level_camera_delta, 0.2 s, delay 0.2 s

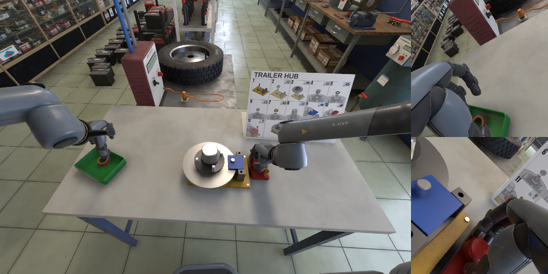R 207 584 371, -1 100 -1, -12 1 99, 37, tips 17 20 123, 26 73 124, 6 73 125, -13 40 66. L -320 443 350, 0 100 1, 29 1 -96, 29, tips 18 -16 108, 27 -78 109, 6 -44 75, -13 -40 66. Head -2 49. Camera 1480, 0 75 66, 100 0 0

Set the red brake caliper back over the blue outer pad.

R500500500500500500478t503532489i498483496m500482494r500500498 L500500500500500500501t500501500i500500500m500500500r500500500
